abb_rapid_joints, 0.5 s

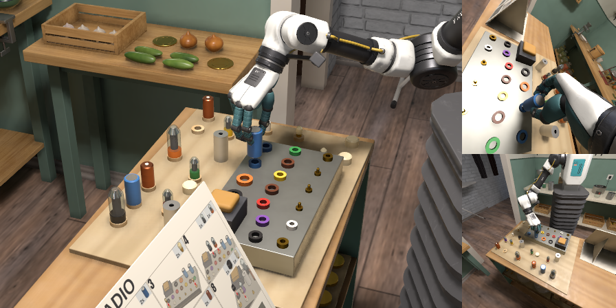R joints 4 36 111 57 -79 -29, 434 -303 140, 0 0 -100, 73 69 1, 24, tips 15 26 124, 24 66 126, 6 65 125, -10 42 56, -22 42 50. Torso joints 458. Base. Camera 519 946 882, -2 -84 -53, -100 3 0
MoveAbsJ [4.3,35.9,111.4,56.8,-78.6,-28.6], vmax, fine, tool0;
g_MoveTo 24.5;
Set_thumb [15.0,26.2,124.3];
Set_index [23.9,66.3,125.6];
Set_middle [6.4,64.9,125.3];
Set_ring [-10.0,42.0,56.0];
Set_little [-22.0,42.0,50.5];
Set_torso [458.2];
Set_base [0.0,0.0,0.0];

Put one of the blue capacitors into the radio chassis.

MoveAbsJ [2.8,36.6,109.8,58.7,-75.4,-30.3], vmax, fine, tool0;
g_MoveTo 9.9;
Set_thumb [16.9,44.0,119.3];
Set_index [22.8,56.5,122.4];
Set_middle [6.1,57.4,122.4];
Set_ring [-10.5,41.5,56.6];
Set_little [-21.6,42.0,50.3];
